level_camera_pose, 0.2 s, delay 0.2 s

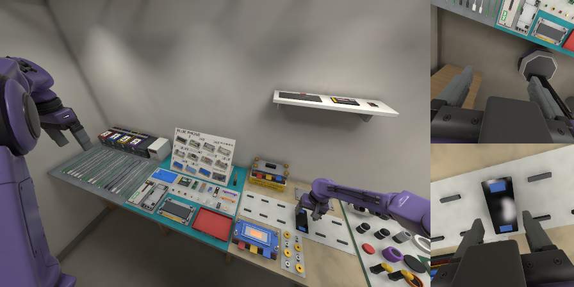R 443 699 352, 0 100 0, 92 0 -39, 67. L -479 296 390, 0 100 0, 98 0 -21, 94. Base. Camera 764, 0 60 80, 100 0 0
R611675338500600500592500461067 L380574347500600500598500479094 B500500500

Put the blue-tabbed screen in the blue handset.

R611686338 L380574348
